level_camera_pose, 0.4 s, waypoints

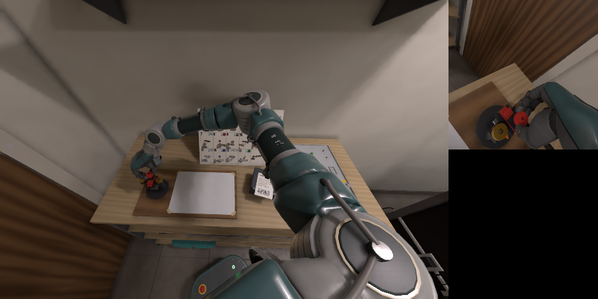R -317 552 325, 0 100 -1, -96 0 -29, 16, tips 11 32 123, 24 61 124, 5 64 125, -10 40 59, -21 40 54. Base. Head -29 50. Camera 696, 0 77 64, 100 0 0
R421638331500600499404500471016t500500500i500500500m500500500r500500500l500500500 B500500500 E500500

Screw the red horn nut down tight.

R421638332500600500400500505000t510530488i498488495m500485493r500501497l500501498
